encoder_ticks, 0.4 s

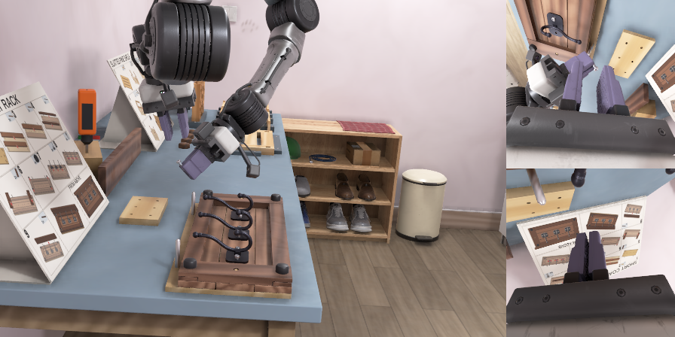R joints -41 14 -51 91 -91 -25 95, 17 15 117, 62 44 -65, -44 88 19, 2. L joints -11 35 -71 128 16 -85 -16, 40 81 211, -22 -18 -96, 98 -2 -22, 21. Torso joints 762. Base. Camera -96 1296 462, -1 -97 -25, -100 0 6
1583,2211,1463,3084,1011,1769,3129,2,1925,2447,1245,3502,2227,1083,1863,21,762,0,0,2048

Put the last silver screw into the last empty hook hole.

1635,2249,1376,3059,836,1732,3165,0,1949,2386,1254,3403,2330,1146,1818,21,762,0,0,2048
